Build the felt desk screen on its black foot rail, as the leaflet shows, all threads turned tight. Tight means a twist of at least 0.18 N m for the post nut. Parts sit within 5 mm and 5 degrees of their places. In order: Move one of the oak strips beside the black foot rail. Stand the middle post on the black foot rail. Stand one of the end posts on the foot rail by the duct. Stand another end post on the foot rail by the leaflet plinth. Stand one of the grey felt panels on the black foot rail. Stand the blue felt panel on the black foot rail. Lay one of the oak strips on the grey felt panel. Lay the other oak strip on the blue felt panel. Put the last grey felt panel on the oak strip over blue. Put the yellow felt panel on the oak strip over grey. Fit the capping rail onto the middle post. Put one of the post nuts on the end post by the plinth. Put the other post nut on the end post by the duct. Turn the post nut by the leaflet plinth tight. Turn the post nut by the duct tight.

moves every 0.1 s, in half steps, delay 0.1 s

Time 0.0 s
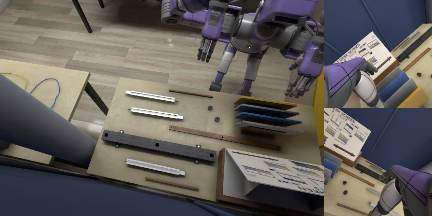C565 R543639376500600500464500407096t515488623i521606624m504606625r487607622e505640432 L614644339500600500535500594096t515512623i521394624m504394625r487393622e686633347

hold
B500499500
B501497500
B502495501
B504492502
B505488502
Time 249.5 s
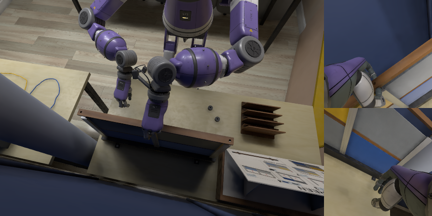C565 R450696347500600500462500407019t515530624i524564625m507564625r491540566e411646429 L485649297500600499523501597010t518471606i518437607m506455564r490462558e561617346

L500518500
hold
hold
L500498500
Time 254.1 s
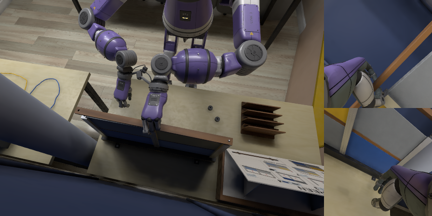C565 R450696347500600500462500407019t515530624i524564625m507564625r491540566e411646429 L486648293502585448525550583006t518469606i519441606m506455564r490462558e566621347

L500506500
L498512502
L500516500
L500520500
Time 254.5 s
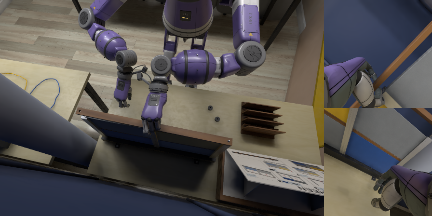C565 R450696347500600500462500407019t515530624i524564625m507564625r491540566e411646429 L485649293503584446525552582006t517469605i519441606m506455564r490462558e566622347

L502524498
L500526498
L502524496
hold
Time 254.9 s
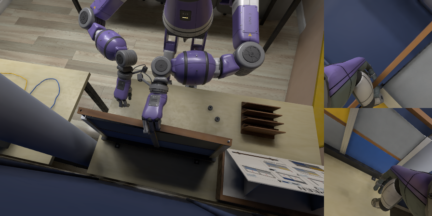C565 R450696347500600500462500407019t515530624i524564625m507564625r491540566e411646429 L485651294502584445525552581002t516465602i519441606m506455564r490462558e566624348

Lt501505504
hold
L501516494
L501510494e500494498
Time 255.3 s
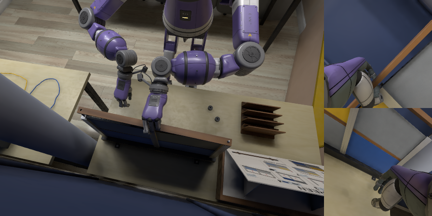C565 R450696347500600500462500407019t515530624i524564625m507564625r491540566e411646429 L485651294502584446525552582001t516464601i519441606m506455564r490462558e566624348

L501500494
L501492494t501505504
L500486496t501503503
L500482496
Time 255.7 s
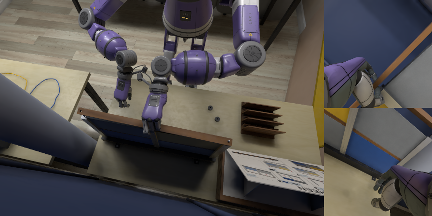C565 R450696347500600500462500407019t515530624i524564625m507564625r491540566e411646429 L485650293503584446525552582006t517469605i519441606m506455564r490462558e566623347

L500480498
L500486500
hold
hold
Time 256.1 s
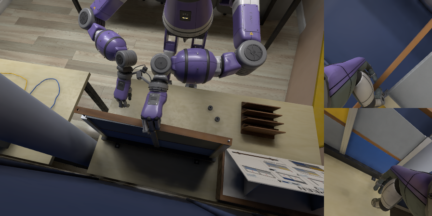C565 R450696347500600500462500407019t515530624i524564625m507564625r491540566e411646428 L485647293503584446525552582006t518470606i519441606m506455564r490462558e566621347

hold
L500500500494500499500
L498500500490500497500
L498500500487500495500
L498498498485498496500
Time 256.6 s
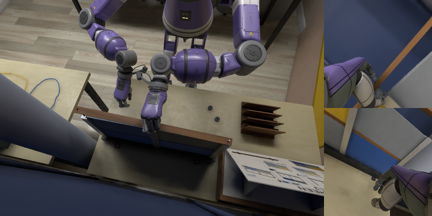C565 R450696347500600500462500407019t515530624i524564625m507564625r491540566e411646429 L485647293503582443525555580006t518470606i519441606m506455564r490462558e566621347

L498500498486498498500
L496502498486498498500
L498500498485500496500
L498498498488500497500
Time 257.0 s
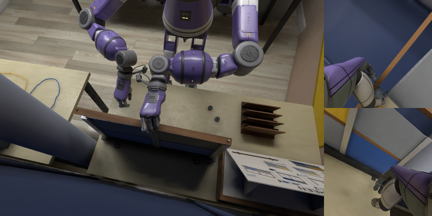C565 R450696347500600500462500407019t515530624i524564625m507564625r491540566e411646429 L485646292506575435526562574006t518470606i519441606m506455564r490462558e564623347

L500500500494500499500
L500500500
hold
hold
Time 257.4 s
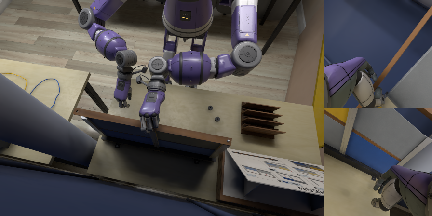C565 R450696347500600500462500407019t515530624i524564625m507564625r491540566e411646429 L485646292507572430527566570006t518469606i519441606m506455564r490462558e564623347

L500500500494500499500
L500498502485500496500e496496498
L500500502481500494500
L500498500481500496500
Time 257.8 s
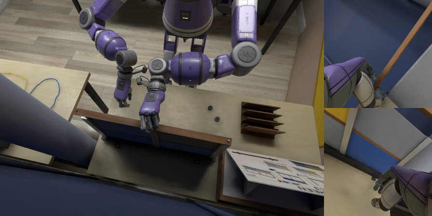C565 R450696347500600500462500407019t515530624i524564625m507564625r491540566e411646429 L485646292509566426528570566006t518469606i519441606m506455564r490462558e564623347

L500500502484500498500
L500500502485500496500
L500498500492500497500
hold
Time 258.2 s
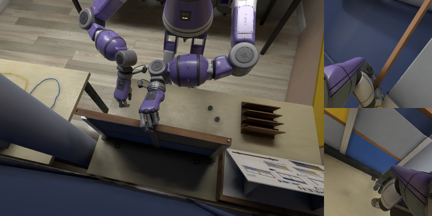C565 R450696347500600500462500407019t515530624i524564625m507564625r491540566e411646428 L485645292510557419530576557006t518469606i519441606m506455564r490462558e563624348

L502500500
hold
hold
hold
L500500500494500499500
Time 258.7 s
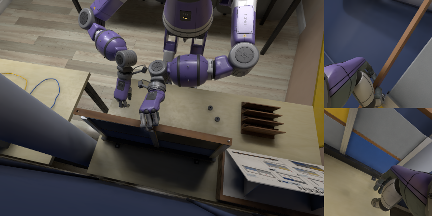C565 R450696347500600500462500407019t515530624i524564625m507564625r491540566e411646428 L485645292510557419530576557006t518469606i519441606m506455564r490462558e563624348

L500500502490500497500
L498500502488500497500
L498498502486500498500
L500498502485500496500
